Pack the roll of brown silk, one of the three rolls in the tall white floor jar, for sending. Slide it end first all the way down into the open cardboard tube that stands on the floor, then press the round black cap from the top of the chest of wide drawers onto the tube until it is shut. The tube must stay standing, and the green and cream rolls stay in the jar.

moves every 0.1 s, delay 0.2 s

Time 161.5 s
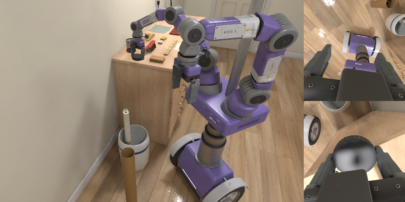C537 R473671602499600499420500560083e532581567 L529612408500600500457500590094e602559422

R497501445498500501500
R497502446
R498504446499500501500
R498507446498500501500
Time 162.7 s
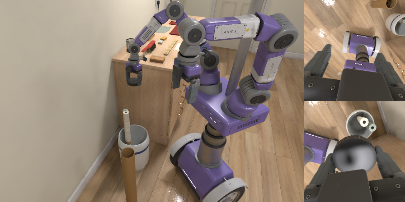C537 R470683531495600493420500559083e528574545 L528612408500600500457500590094e602559422

R498520450
R498520450498500501500
R497520449
R498520449499500501500
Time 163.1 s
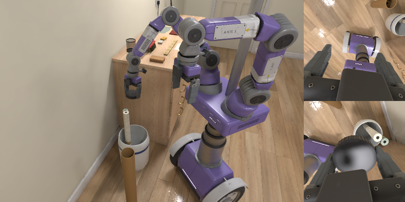C537 R470692508494599491420500559083e520579534 L528612408500600500457500590094e602559422

R498520450499500501500
R498519450498500502500
R498519450
R498520450499500501500
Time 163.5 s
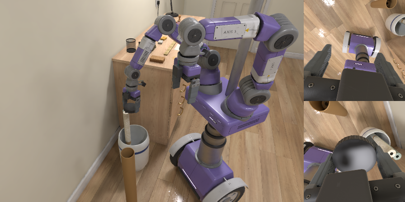C537 R469701486492599489420500560083e515586519 L528612408500600500457500590094e602559422

R498521450499500501500
R497522450498500501500
R498523451498500501500
R498525455498500502500
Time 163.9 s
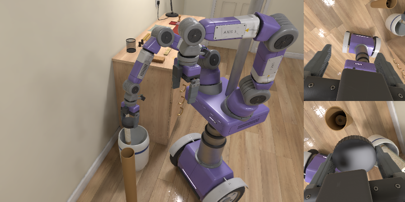C537 R468710464491599488420500559083e512597503 L528612408500600500457500590094e602559422

R498526461
R499524474
R499520486
R499511496
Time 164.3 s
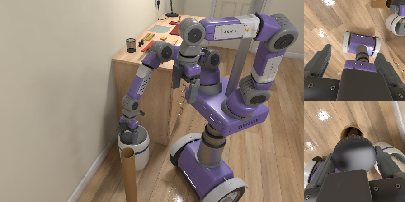C537 R468721447490599487420500559083e511610491 L528613408500600500457500590094e602559422

hold
R500500501
hold
R500502500
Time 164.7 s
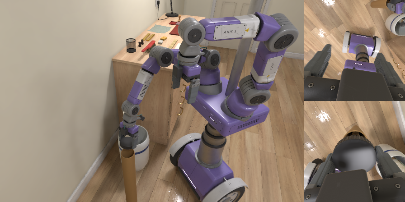C537 R467724446490598486420500560083e511612490 L529612408500600500457500590094e602559422

R499509500
R499518500
R499525500
R500528500
R500524500
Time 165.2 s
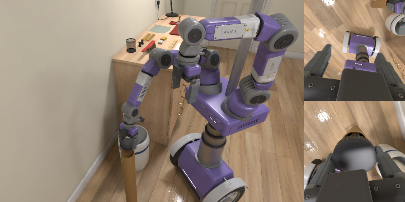C537 R467730446490599486420500560083e510618489 L528612408500600500457500590094e602559422

R500517500
R499511500
R499507499
R498504497
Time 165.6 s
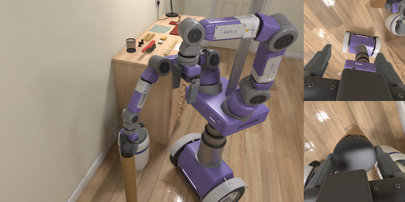C537 R467739446490599486420500559083e509626488 L528612408500600500457500590094e602559422

R497503496
R498503497504500497500
R499503498508500494500
R500504499509500493500
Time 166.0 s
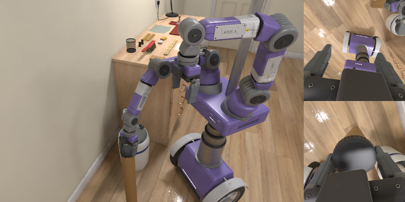C537 R466741445490599487420500559083e510630487 L529612408500600500457500590094e602559422

R500506500508500494500
R501508501505500497500
R501509502
R501510501
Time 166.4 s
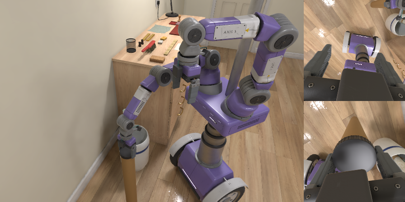C537 R466743444500600499420500559083e512640483 L528613408500600500457500590094e602559422

R500511501
R501512501
R501514501
hold
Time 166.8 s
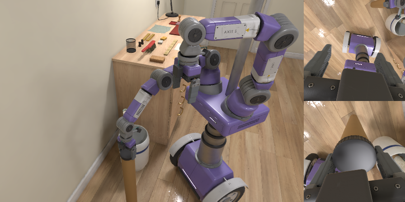C537 R466745444500600500420500559083e512643483 L529612408500600500457500590094e602559422

hold
hold
R502510503
R502505503
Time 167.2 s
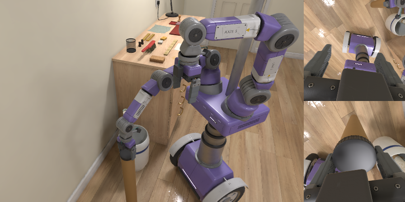C537 R466745444500600500420500560083e512643483 L529612408500600500457500590094e602559422

R501501502
R501498501
hold
hold
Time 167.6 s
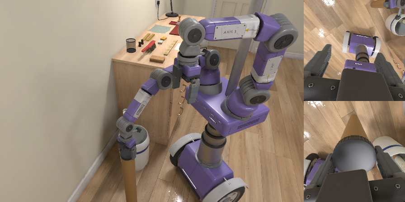C537 R466745445500600499420500560083e512641484 L528613408500600500457500590094e602559422

hold
R500499500
R500501500
R500502500
R500503501500500500514
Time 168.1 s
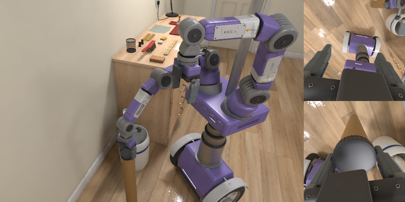C537 R466745445500600500420500559083e512641484 L528612408500600500457500590094e602559422

hold
hold
R501503500
R500500500
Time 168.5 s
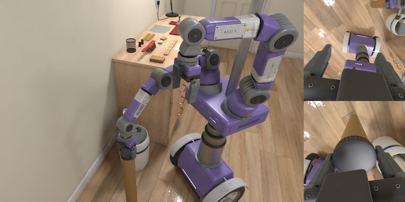C537 R466746445500600500420500559094e512642484 L528613408500600500457500590094e602559422

R500493500
R500484500
R501474501
R503466503
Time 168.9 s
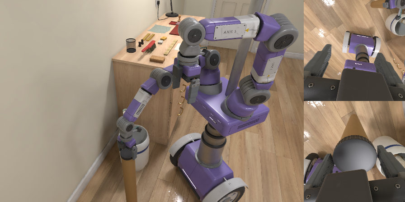C537 R466743445500600500420500560094e511638484 L528612408500600500457500590094e602559422

R505460506
R507459510
R507461510
R507466509501500499500
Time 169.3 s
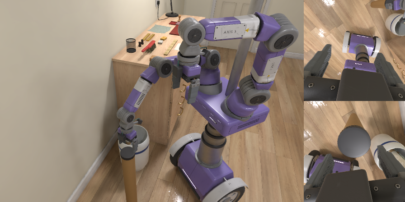C537 R468726447499600499420500559094e511619486 L528612408500600500457500590094e602559422

R505474507
R503483505
R502492503
hold
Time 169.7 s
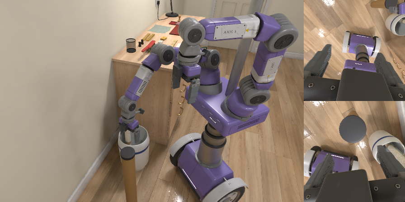C537 R471714451500600500420500559094e513607489 L529612408500600500457500590094e602559422

hold
hold
hold
hold
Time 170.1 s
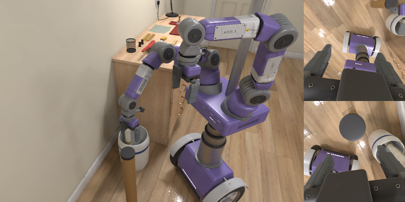C537 R471714451500600500420500559094e513607490 L528613408500600500457500590094e602559422

hold
hold
hold
hold
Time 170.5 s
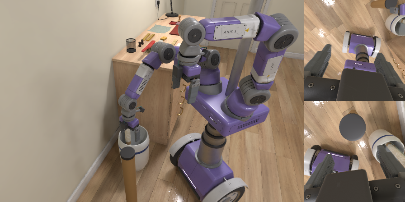C537 R471714451500600500420500559094e513607490 L528612408500600500457500590094e602559422

done
